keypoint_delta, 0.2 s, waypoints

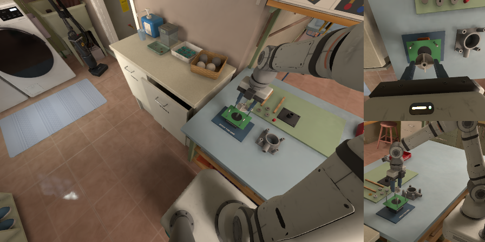R 283 465 378, 0 100 0, 73 0 -68, 49. Base. Camera 626, 0 85 53, 100 0 0

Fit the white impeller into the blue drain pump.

R500517500504500496496500504 B500500500
